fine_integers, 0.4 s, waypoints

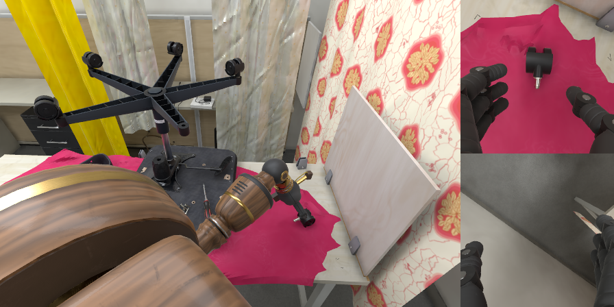R 434 -371 549, 0 0 -100, 0 100 0, 126, tips 0 -75 145, 23 74 147, 0 74 147, -23 74 147. L 641 292 124, 44 -21 -87, -42 -91 0, 69, tips 0 44 145, 23 -42 146, 0 -42 146, -23 -42 146. Camera 107 63 814, 51 56 -65, 74 -67 0
43412,-37086,54928,-3,31400,49,12610,0,-7529,14510,2303,7361,14675,0,7361,14675,-2303,7361,14675,64096,29241,12412,28682,-6329,7517,6868,0,4398,14491,2303,-4240,14626,0,-4241,14626,-2303,-4241,14626

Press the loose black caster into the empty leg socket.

43429,-37089,54922,-4,31398,51,12610,0,-7528,14510,2303,7360,14675,0,7360,14675,-2303,7360,14675,68798,26942,3570,28598,-6476,7647,6921,0,4437,14492,2303,-4271,14628,0,-4270,14628,-2303,-4270,14628
